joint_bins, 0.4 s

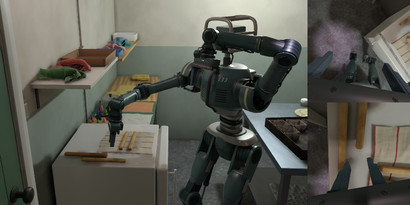R joints 69 33 -67 72 61 -92 58, 589 -243 84, 14 -10 -99, -39 -92 4, 37. L joints 154 38 -111 109 -46 92 -116, 344 142 432, 17 0 -99, 0 -100 0, 110. Torso joints 435. Base. Camera 1245 1020 773, -56 -76 -32, -81 59 0

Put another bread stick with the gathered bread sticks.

135 96 123 75 117 143 160 93 128 128 128 129 128 127 128 255 129 128 128 128
